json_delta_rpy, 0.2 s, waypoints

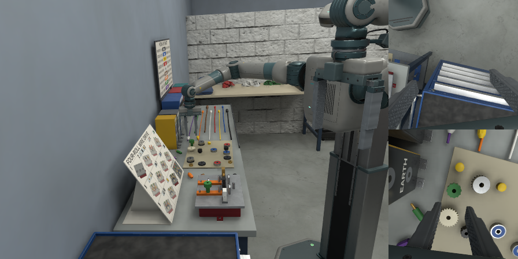R 548 -579 102, 0 1 -100, -96 29 0, 43. L 509 490 450, 0 0 -100, 0 100 0, 128. Base. Camera 994 969 684, -27 -91 -33, -95 30 -5

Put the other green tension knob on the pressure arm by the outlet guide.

{"right": {"position": {"x": -5.1, "y": -26.1, "z": -14.1}, "rotation": {"roll": -0.4, "pitch": -0.1, "yaw": -0.1}}, "left": {"position": {"x": 0.2, "y": 0.2, "z": -0.2}}, "base": {"forward": 0.1, "left": 0.1, "turn_left": 0.0}}
